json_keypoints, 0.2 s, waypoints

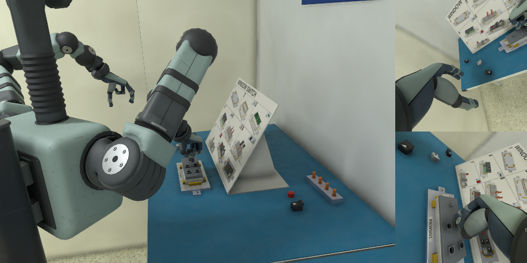R 470 -40 59, 1 1 -100, 100 -1 1, 0, tips 17 37 68, 13 48 107, 5 37 63, -8 34 56. L 460 256 227, 0 0 -100, -94 35 0, 64, tips 12 -1 105, 20 -77 105, 5 -77 105, -8 -33 56. Base. Camera -290 -644 517, 75 56 -35, 58 -81 -6
{"right": {"points": [469.0, -40.6, 178.5, 460.2, -39.6, 58.5, 480.2, -39.9, 58.7], "thumb": [17.5, 37.2, 67.6], "index": [13.3, 47.5, 106.6], "middle": [5.1, 36.7, 62.7], "ring": [-8.4, 34.0, 55.6]}, "left": {"points": [460.2, 255.8, 347.0, 420.7, 271.0, 227.2, 499.1, 241.5, 226.9], "thumb": [12.2, -0.9, 104.5], "index": [19.9, -77.2, 105.4], "middle": [5.3, -77.4, 105.3], "ring": [-8.1, -33.4, 55.6]}, "base": [0.0, 0.0, 0.000]}

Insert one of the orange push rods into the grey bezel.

{"right": {"points": [466.6, -40.6, 185.8, 458.0, -39.7, 65.7, 478.0, -40.0, 65.9], "thumb": [17.7, 37.5, 67.9], "index": [14.3, 42.0, 105.1], "middle": [5.1, 36.6, 62.9], "ring": [-8.2, 33.8, 55.7]}, "left": {"points": [458.0, 255.2, 347.9, 418.6, 270.7, 228.0, 497.2, 241.0, 227.8], "thumb": [12.2, -0.6, 104.5], "index": [19.9, -76.7, 105.4], "middle": [5.3, -76.9, 105.4], "ring": [-8.0, -33.4, 55.7]}, "base": [0.0, -0.1, 0.000]}
